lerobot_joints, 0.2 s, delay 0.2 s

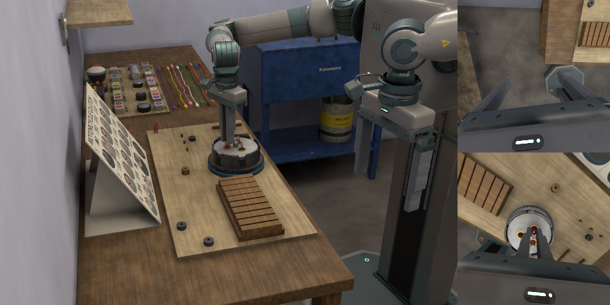R joints 69 50 -74 124 -102 97 56, 490 -239 907, 0 0 -100, 26 -96 0, 15. L joints -26 121 27 124 112 -73 45, 455 391 1080, 0 0 -100, 0 -100 0, 128. Torso joints 717. Base. Camera 1021 976 1552, -36 -81 -46, -91 41 -2
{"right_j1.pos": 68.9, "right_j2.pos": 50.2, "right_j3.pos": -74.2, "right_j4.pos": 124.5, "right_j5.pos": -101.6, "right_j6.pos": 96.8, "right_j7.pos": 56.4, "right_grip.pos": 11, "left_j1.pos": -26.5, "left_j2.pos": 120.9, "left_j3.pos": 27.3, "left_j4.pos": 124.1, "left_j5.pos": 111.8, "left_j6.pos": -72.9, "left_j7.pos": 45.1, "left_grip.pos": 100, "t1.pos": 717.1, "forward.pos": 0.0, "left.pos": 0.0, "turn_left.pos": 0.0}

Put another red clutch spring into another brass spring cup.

{"right_j1.pos": 67.8, "right_j2.pos": 50.1, "right_j3.pos": -74.7, "right_j4.pos": 124.1, "right_j5.pos": -102.9, "right_j6.pos": 96.0, "right_j7.pos": 56.1, "right_grip.pos": 0, "left_j1.pos": -26.5, "left_j2.pos": 120.9, "left_j3.pos": 27.3, "left_j4.pos": 124.1, "left_j5.pos": 111.8, "left_j6.pos": -72.9, "left_j7.pos": 45.1, "left_grip.pos": 100, "t1.pos": 717.1, "forward.pos": 0.0, "left.pos": 0.1, "turn_left.pos": 0.0}
